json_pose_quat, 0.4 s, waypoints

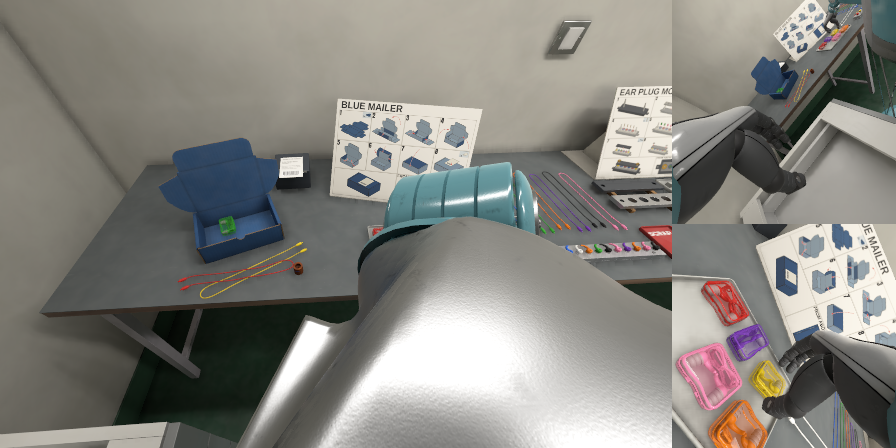R 39 -648 840, -22 -16 -96, 60 -80 0, 52, tips 15 13 124, 21 80 125, 4 80 125. L 467 229 1097, -2 0 -100, -24 97 1, 52, tips 15 -13 125, 21 -80 125, 4 -80 125. Base. Head -67 47. Camera 89 -74 1396, 27 -63 -73, -92 -39 0
{"right": {"position": [0.039, -0.648, 0.840], "rotation": [0.042, 0.940, 0.312, -0.133], "gripper": 0.052, "thumb": [0.015, 0.013, 0.124], "index": [0.021, 0.080, 0.125], "middle": [0.004, 0.080, 0.125]}, "left": {"position": [0.467, 0.229, 1.097], "rotation": [0.009, 0.119, -0.993, -0.002], "gripper": 0.052, "thumb": [0.015, -0.013, 0.125], "index": [0.021, -0.080, 0.125], "middle": [0.004, -0.080, 0.125]}, "base": [0.000, 0.000, 0.000], "head": [-1.168, 0.812]}

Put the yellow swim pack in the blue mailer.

{"right": {"position": [0.040, -0.647, 0.825], "rotation": [0.043, 0.940, 0.313, -0.133]}, "left": {"thumb": [0.015, -0.014, 0.125]}}
